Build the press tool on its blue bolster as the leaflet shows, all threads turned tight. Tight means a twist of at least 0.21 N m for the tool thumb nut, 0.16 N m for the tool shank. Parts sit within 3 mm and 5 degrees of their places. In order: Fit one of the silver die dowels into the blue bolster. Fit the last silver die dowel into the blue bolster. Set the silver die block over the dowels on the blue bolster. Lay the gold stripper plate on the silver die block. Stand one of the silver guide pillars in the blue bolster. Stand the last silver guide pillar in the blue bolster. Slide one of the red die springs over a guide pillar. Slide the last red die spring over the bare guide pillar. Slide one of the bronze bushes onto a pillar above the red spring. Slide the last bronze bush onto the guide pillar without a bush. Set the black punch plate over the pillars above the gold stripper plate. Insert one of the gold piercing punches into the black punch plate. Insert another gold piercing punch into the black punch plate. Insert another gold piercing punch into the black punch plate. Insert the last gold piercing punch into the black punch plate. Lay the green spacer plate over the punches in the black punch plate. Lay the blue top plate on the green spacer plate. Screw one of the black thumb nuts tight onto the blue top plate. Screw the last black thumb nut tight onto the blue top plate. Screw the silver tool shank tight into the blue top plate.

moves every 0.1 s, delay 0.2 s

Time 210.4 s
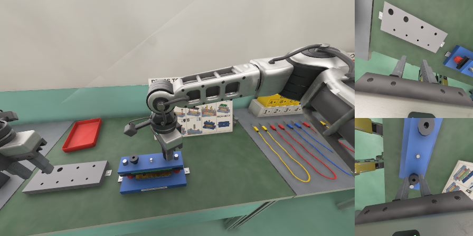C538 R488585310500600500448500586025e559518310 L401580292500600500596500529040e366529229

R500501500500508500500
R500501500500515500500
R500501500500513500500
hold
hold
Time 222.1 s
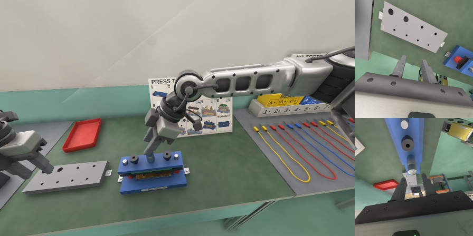C538 R473569308451585482535500406039e572518308 L401580292500600500596500529040e366529229

R502501497504470494500e476499505
R502502498505466494500
R503502499507463494500
R503502500508462495500
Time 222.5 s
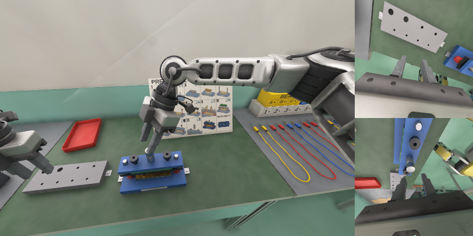C538 R474569307466589470566500425039e562519310 L401580292500600500596500529040e366529229

R503501500509462496500
R503501501509462497500
R502501502510462498500
R501501502510462499500e482493498
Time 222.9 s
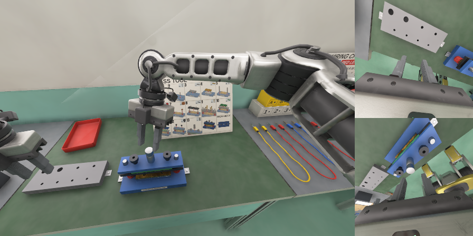C538 R475569306491595469596501472039e550518311 L401580292500600500596500529040e366529229

R501501502509461501500
R500501503509461502500
R499501503509462503500
R499500502508464504500
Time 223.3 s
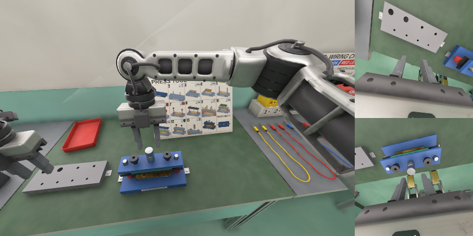C538 R476570307505598482596500529039e545517310 L401580292500600500596500529040e366529229

R498500501506467505500
R498501502505470505500e506498500
R498503502504473505500
R499504501503480504500
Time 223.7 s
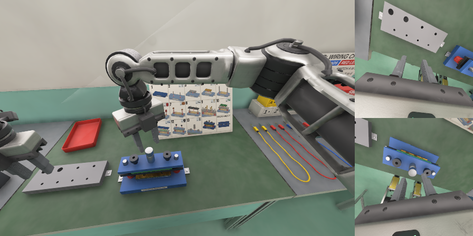C538 R475570308505600495569500572039e545516310 L401580292500600500596500529040e366529229

R499504500502488503500
hold
R500501500500499500500
hold
